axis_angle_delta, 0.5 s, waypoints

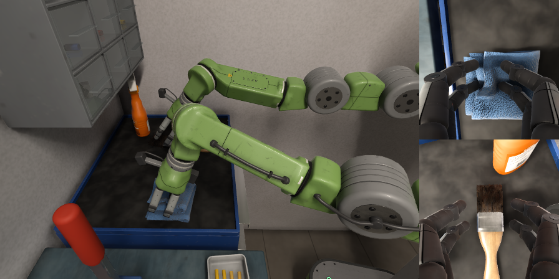R 845 -163 53, 56 -3 -83, -5 -100 1, 64, tips 18 -40 147, 18 39 146, -18 40 147, -18 -40 146. L 761 88 31, 37 4 -93, 11 -99 0, 30, tips 18 23 146, 18 -22 146, -18 -22 146, -18 23 146. Camera 561 414 502, 18 -77 -61, -98 -22 -1

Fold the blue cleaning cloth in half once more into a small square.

right position: 0.0 0.0 0.0; gripper: 6.4; thumb: 0.0 0.0 0.0; index: 0.0 0.0 0.0; middle: 0.0 0.0 0.0; ring: 0.0 0.0 0.0
left position: 0.1 -0.7 -0.2; rotation: 0.99 0.16 0.03 0.1; gripper: 1.9; thumb: 0.0 -0.6 0.1; index: 0.0 0.6 0.0; middle: 0.0 0.5 0.1; ring: 0.0 -0.7 0.0
